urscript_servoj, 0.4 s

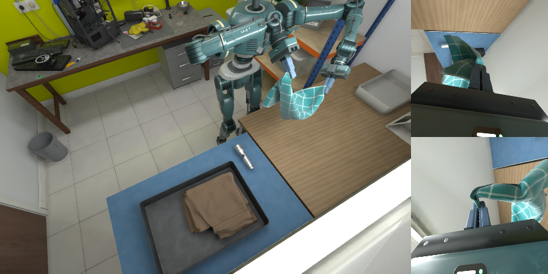R joints 120 44 -85 116 69 -87 -18, 506 -151 520, 81 0 -59, -59 0 -81, 3. L joints 109 52 -109 108 105 -31 -38, 531 100 344, 44 -65 -62, 89 19 42, 2. Torso joints 471. Base. Camera 908 -689 1021, -50 21 -84, 44 90 -4
servoj([2.0897, 0.7636, -1.4775, 2.0239, 1.2123, -1.5271, -0.3195]) # right
rq_move(248) # right
servoj([1.9056, 0.9102, -1.9085, 1.8838, 1.8263, -0.5444, -0.6663]) # left
rq_move(251) # left
set_torso([0.471])
set_base([0.000, 0.000, 0.0000])

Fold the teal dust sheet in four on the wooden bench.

servoj([2.0523, 0.7746, -1.4933, 2.0765, 1.1980, -1.5280, -0.2770]) # right
rq_move(250) # right
servoj([2.1222, 0.8792, -1.9588, 1.9374, 1.6313, -0.7125, -0.5699]) # left
rq_move(254) # left
set_base([0.000, 0.000, 0.0001])
